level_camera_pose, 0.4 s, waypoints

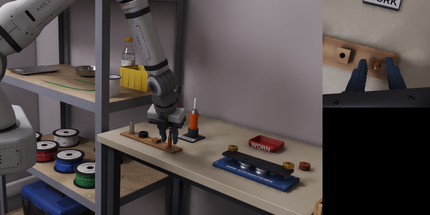R 47 410 1153, 16 91 38, 92 0 -39, 29. Base. Camera 449, 1 26 97, 100 -5 0
R512603538516591538592500461029 B500500500

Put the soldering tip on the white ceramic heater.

R512604539516591538592500461029
